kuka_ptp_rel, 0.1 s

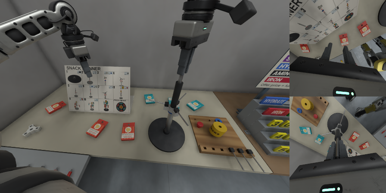R joints 148 -4 -135 74 -20 80 161, 426 14 377, 0 0 -100, -91 42 0, 12. L joints 112 71 -93 91 -82 108 -9, 419 420 302, 0 0 -100, -50 -87 0, 36. Torso joints 444. Base. Head 20 40. Camera 120 29 506, 72 26 -64, 34 -94 0

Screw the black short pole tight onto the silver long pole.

R: GRIP(26.7)
